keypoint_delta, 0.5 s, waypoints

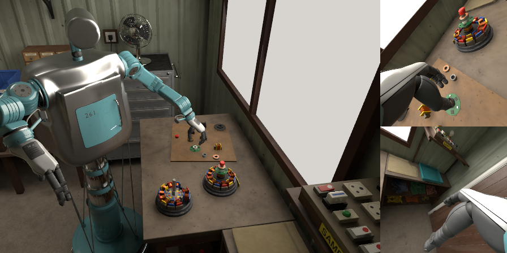R -344 523 513, 0 100 0, 79 0 -62, 96, tips 15 -12 123, 21 106 124, 4 106 125. L 51 872 1221, -12 99 1, -97 -12 21, 39, tips 15 -20 124, 24 -73 125, 6 -74 125. Base. Camera 960, 1 54 84, 100 -2 0

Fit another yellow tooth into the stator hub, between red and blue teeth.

R500500500500500500500500500 L575514625463484491471502511t500500500i500500500m500500500 B500500500
